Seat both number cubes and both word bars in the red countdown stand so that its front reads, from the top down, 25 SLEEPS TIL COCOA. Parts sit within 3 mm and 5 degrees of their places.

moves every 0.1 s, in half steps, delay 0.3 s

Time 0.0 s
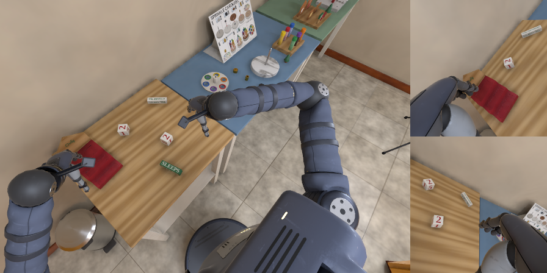C561 R496644348500600500451500587096t515488623i521606624m504606625r487607622l472604602e583615352 L405649301500600500549500413096t515512623i521394624m504394625r487393622l472396602e401649219

hold
Lm500502500
Li498500500m500519499r500511501l500502501
Li496500500m500544485r500542494l502524507
Li495500500m502554462r502563467l506554496
Lm502539457r503548448l507560467
Li498500500m502515471l504536455
Lm501504488l501509467
Lm500501494l500499488
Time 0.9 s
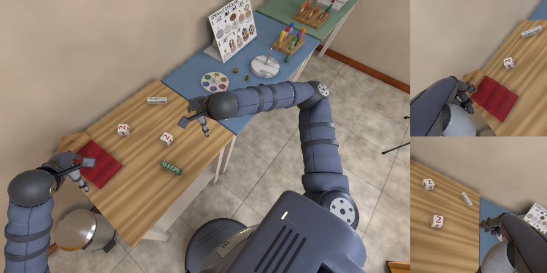C561 R496644348500600500451500587096t515488623i521606624m504606625r487607622l472604602e583615352 L405649301500600500549500413072t515512623i516396624m506455584r490460579l478460584e401649219

Lt500499500i500501500m500500496r500500495l501499494
R512500504500502500500 L507506503501504502500t500491501i500509501
R531500509500506500500 L519516507500508504500t500486501i500512501
R551500514500510500500 L538532516499514510500t500485501i500515501
R563500518500512500500 L558548526499524514500t500487500i500514500
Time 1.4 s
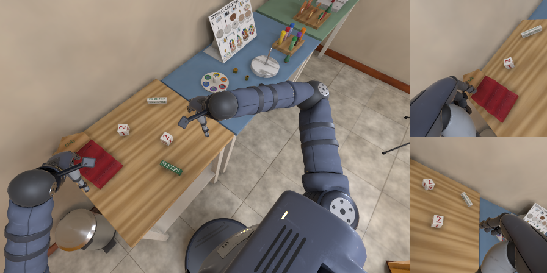C561 R497644348500600500452500587096t515488623i521606624m504606625r487607622l472604602e584615352 L405649302500600500548501412066t515509624i515399625m506456575r490460567l479461560e401650219

R572500522500514500500 L574562532499530517500t500487500i500513500
R580500524500516500500 L583572536500534519500t500494500i500505500m500500499
R587500527500518500500 L587576538500538519500t501480498i501517498m500500497r500499498l500499498
R592500528499518498500 L588578537501538521500t500497500i500503500m500501500r500499500l500499500
R595500529499518498500 L588578537501536521500t499500500i500502500m500500501r500500501l500500501
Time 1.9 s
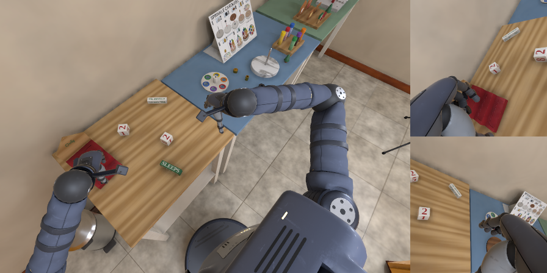C561 R517644354499600500464500593096t515488623i521606624m504606625r487607622l472604602e600617350 L424666310484599502522505403034t515487624i515420625m506456574r490460566l479461559e403657223

R597498528500518500500 L586576537499536522500t499505501i499495501
R595500529500520500500 L586576537499538522500
R595500529499520498500 L587578536500538519500
R592500528499518498500 L585578535500536519500
R587500527500516500500 L580576535501536521500
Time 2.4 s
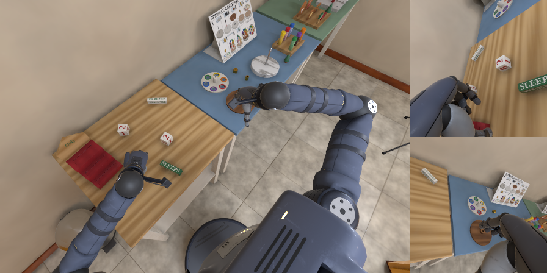C561 R541644361499600500480500598096t515488623i521606624m504606625r487607622l472604602e623621340 L445685320467594509489506401029t515484625i515423625m506456574r490460566l479461560e410669233

R580500524502516499500 L571570532502532518500
R572498522502516499500 L553564526501524513500
R560498517500512500500 L532550518501516509500
R549500515500510500500 L513532511500510504500e505504504
R531500509 L502518503
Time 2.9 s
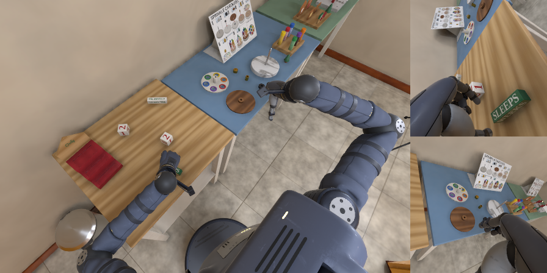C561 R564644368500600500496500600096t515488623i521606624m504606625r487607622l472604602e639626328 L465705329456587521459501409029t515484625i515423625m506456574r490460566l479461560e420679243

R514500503499502498500
hold
hold
hold
L500500500
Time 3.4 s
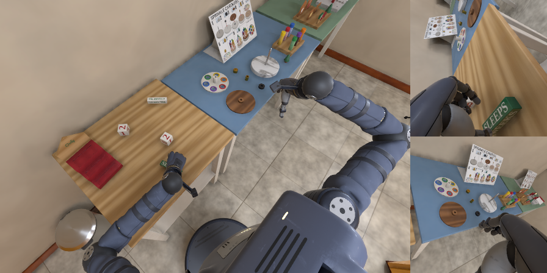C561 R572644371500600499501501600096t515488623i521606624m504606625r487607622l472604602e643627323 L467709331455586523455500411029t515484625i515423625m506456574r490460566l479461560e421680243

L500508500
L499516498t500497500i500501500
L496528500t501493499i501505499m500500499r500500499l500500499
L490536504t500495500i500504500m500501500l500500499
L488536503t500497500m500501500
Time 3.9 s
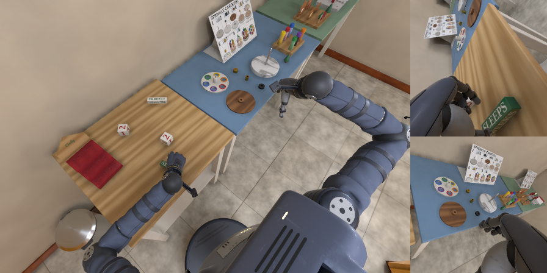C561 R572644371500600500501500600096t515488623i521606624m504606625r487607622l472604602e643627323 L467711331455587523455500411028t515483625i515423625m506456574r490460566l479461560e421680242

L486532504500502500500t500493499i500506499m500500498r500500498l500500499
L490524504t500496500i500506500m500499500r500500501l500500501
L493514504t500496500i500504500r500500501
L497506502t500497500i500503500
L500502500t500496500i500504500
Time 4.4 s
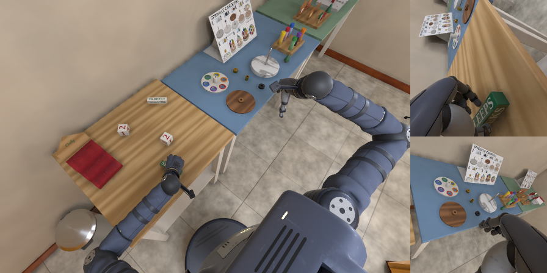C561 R572644371500600500501500600096t515488623i521606624m504606625r487607622l472604602e643627323 L464720332455587523454500411015t515474624i515431625m506457573r490460565l479461559e421682239

hold
Lt500499500i500501500
Lt501494498i501506498m500500499r500500499l500500499
Lt501488497i501511497m500500497r500500497l501500497
L500498500t501487496i501513496
L500492500t501486496m500500497r500500497l501499497
L500482500501498497500m500500497r500500497
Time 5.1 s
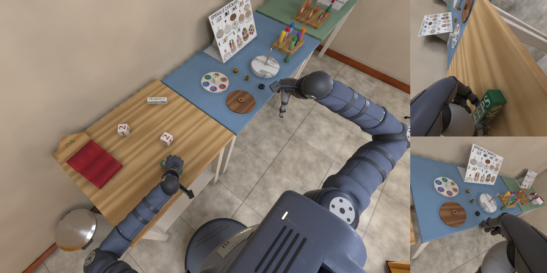C561 R572644371500600500501500600096t515488623i521606624m504606625r487607622l472604602e643627323 L463721332455587523454500411011t515471624i516434625m506456573r490460565l479461558e421683239

L500474500502490492500i502513497m500500497r500500497l500500498
L499470498506478487500m500500497r500500497l500500498
L499474498510464478500
L499478498512454469500i502513496m500500497r500499497l500499498
L498484497515446463500
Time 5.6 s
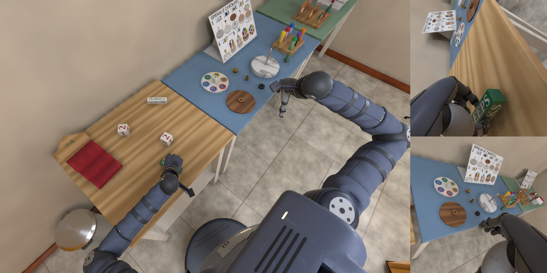C561 R572644371500600499501501600096t515488623i521606624m504606625r487607622l472604602e643627323 L463716332459589521462504408010t515470624i515434625m506456568r491460560l479460554e422683239

L500488496519442458500m500500497l500499498e532538480
L500492496523442458500m500499498r499499499
L498492497526442458500
L498492497528444457500
L495492496529446456500m500500499r500499499l500499499
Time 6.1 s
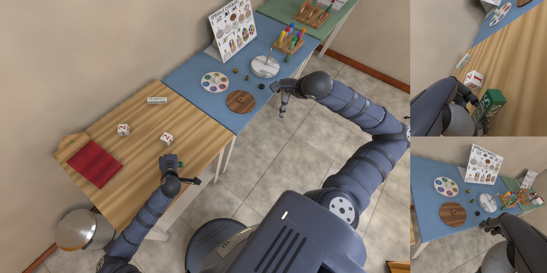C561 R572644371500600499501501600096t515488623i521606624m504606625r487607622l472604602e643627323 L464712331486596523523526406010t515470624i515435625m507455563r490459557l478459552e430693234

L495494496532446457500e555540467
L497494495534448456500
L497494495537450456500
L494496494539452457500
L494496494541454456500e574528460
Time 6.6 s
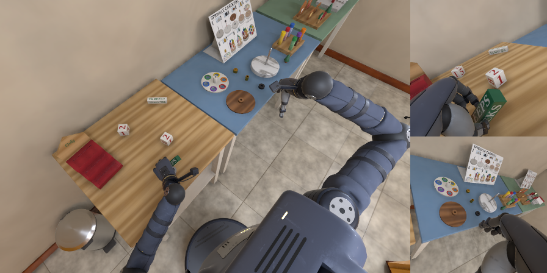C561 R572644371500600499501501600096t515488623i521606624m504606625r487607622l472604602e643627323 L464710331507588546572528436010t515470624i515435625m507455562r490458556l478458551e445705225

L496498493542456458500e574522464
L495504491536462464500e558516469
L496512493529470471500e529506478
L498516497521480480500e512502485
L499520498512488488500e512502488
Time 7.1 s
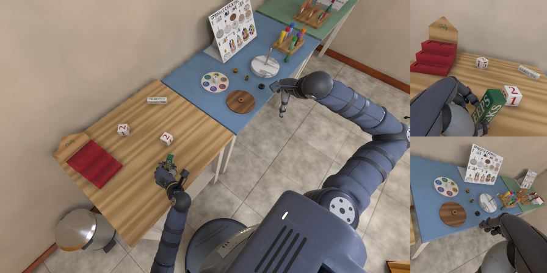C561 R572644370500600499501501600096t515488623i521606624m504606625r487607622l472604602e643627323 L462708330510558581598506483010t515470624i515435625m507455562r490458556l478458551e464712214

L500520500
L502514499502500499500
R500500500
hold
L498504501t500487496r500499500
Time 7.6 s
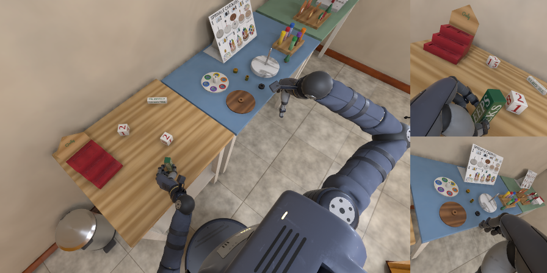C561 R572644370500600500501500600096t515488623i521606624m504606625r487607622l472604602e643627323 L462712330508550586600500491010t516470624i515435625m507455562r490458556l478458551e467712212

hold
Lt500490498i502510498
L500506500t500496499i501503499
L498508501t500501500i500499500r500501500
Lt500502500i499498500
Lt500503500i500497500
L500500500t500504500i500496500
Lt500505500i500496500m500501505r500501504l500502503
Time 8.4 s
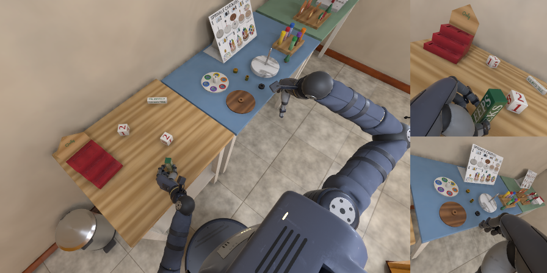C561 R572644371500600500501500600096t515488623i521606624m504606625r487607622l472604602e643627323 L462713330508551586600500491014t516473624i516433625m507455562r490458556l478458551e467712211

Lt499504500m500501506l500501503
Lm500500506r500501507l501502506
L499494494m500500506l500501504
L498488485m500500505r500500504l500500503
L497480476497502499500i500499500m500500504l500500502
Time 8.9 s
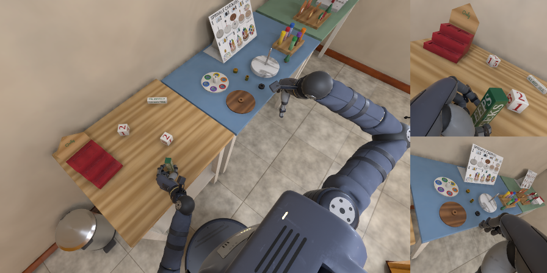C561 R572644371500600500501500600096t515488623i521606624m504606625r487607622l472604602e643627323 L462713330508551586600500491021t515478624i515429625m507456568r490459561l478460555e467712211

L493474474490504499500t500505500i500495500r500500502
L486474481477510497500i500494500
L480476491465518496500t500504500l501500501e447490540
L477482505451530493500e427480568
L475490513443540488500l500501501e421470586
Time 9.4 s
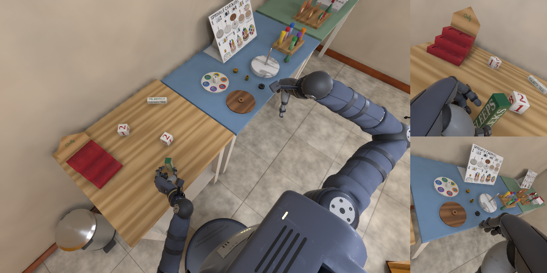C561 R572644370500600500501500600096t515488623i521606624m504606625r487607622l472604602e643627323 L461708325510555583599498489025t515481624i515425625m507456574r490459565l478460558e463711210

L476494515448548480500
L481494514457556472500
L483494515472560466500
L485496514488560461500
L485500514505560459500
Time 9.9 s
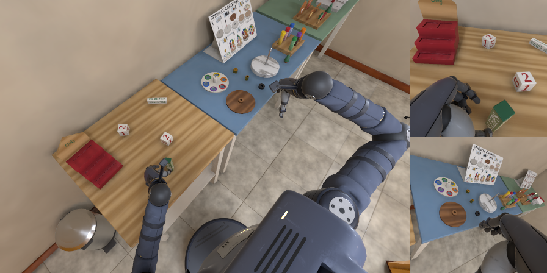C561 R572644371500600500501500600096t515488623i521606624m504606625r487607622l472604602e643627323 L456706326541581542588476460030t515484624i515422625m507456574r490460566l478461560e444703229

L484502517522556459500
L484504517536548459500
L482504516548542459500
L481506514557534463500
L480506513560526468500e535516519
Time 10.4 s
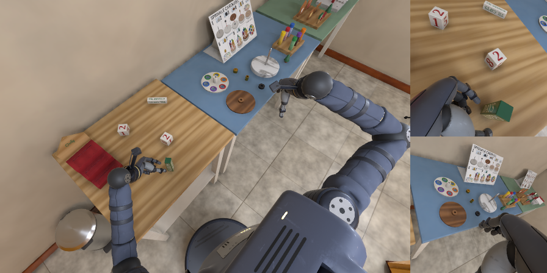C561 R572644371500600500501500600096t515488623i521606624m504606625r487607622l472604602e643627323 L453705328580559506540454421030t515484624i515422625m507456574r490460566l478461560e437698233

L487510510553518475500
L498512508542512481500
L505510504528506488500
L508508502513502494500
L505506501
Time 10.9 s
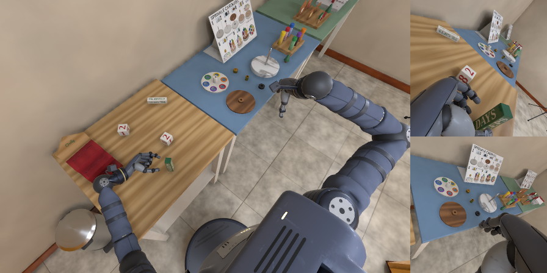C561 R572644371500600500501500600096t515488623i521606624m504606625r487607622l472604602e643627323 L450705332596528504505497400030t515484624i515422625m507456574r490460566l478461560e444701238

hold
L500502500500500500500
hold
hold
L503504498
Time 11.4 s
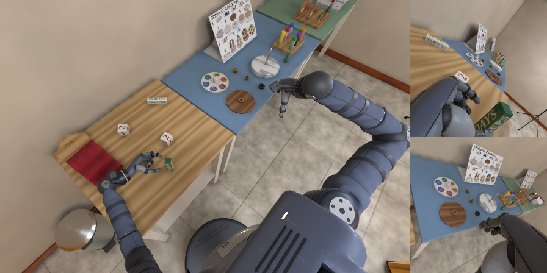C561 R572644371500600500501500600096t515488623i521606624m504606625r487607622l472604602e643627323 L451706332597525505504503400030t515484624i515422625m507456574r490460566l478461560e446702239

L510510496t500497500i499503500
L518518498501498502500t500496500i500504500
L525520499t500497500i500502500
L528516499t500498500i500502500
L526512500t501494499i501506499m500500498r500500498l501499498e509506488
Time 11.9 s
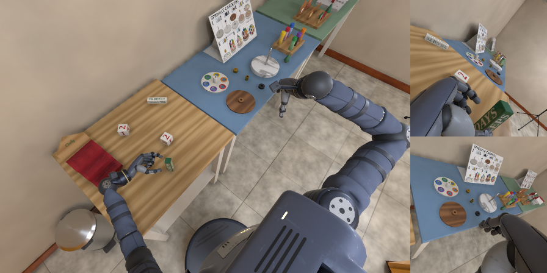C561 R572644371500600500501500600096t515488623i521606624m504606625r487607622l472604602e643627323 L452708332597525505504503400027t515482624i515424625m507456574r490460566l478461560e448703238

L522508501t500494500i500507500m499500500r499500500l501500500e503504489
L514506501t500499500i500502500m500500501r500500501
Lt500497500i500503500m500501500r500500499l500500499
Lt500499500i500502500m500500501r500500501l500500501
Lt500497500i500503500l500500501
